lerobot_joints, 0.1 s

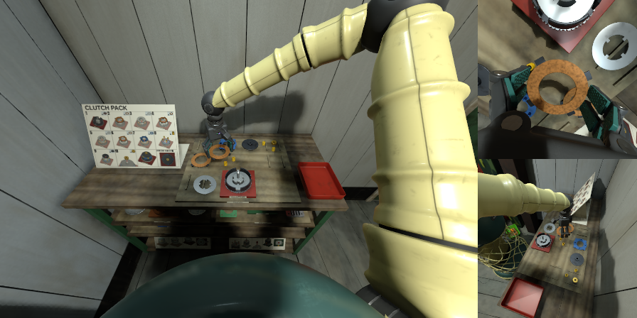R joints 127 16 49 105 -58 -57 49, 689 31 900, 1 0 -100, -30 96 0, 98. Torso joints 543. Base. Head -5 45. Camera 131 -8 1395, 71 -7 -71, -9 -100 0
{"j1.pos": 126.7, "j2.pos": 15.5, "j3.pos": 48.6, "j4.pos": 104.9, "j5.pos": -58.1, "j6.pos": -56.9, "j7.pos": 49.4, "grip.pos": 87, "t1.pos": 543.4, "forward.pos": 0.0, "left.pos": 0.0, "turn_left.pos": 0.0, "pan.pos": -5.4, "tilt.pos": 44.8}

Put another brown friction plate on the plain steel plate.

{"j1.pos": 129.8, "j2.pos": 19.6, "j3.pos": 49.1, "j4.pos": 112.3, "j5.pos": -59.5, "j6.pos": -57.2, "j7.pos": 45.5, "grip.pos": 84, "t1.pos": 544.5, "forward.pos": 0.1, "left.pos": 0.0, "turn_left.pos": 0.0, "pan.pos": -5.4, "tilt.pos": 44.8}
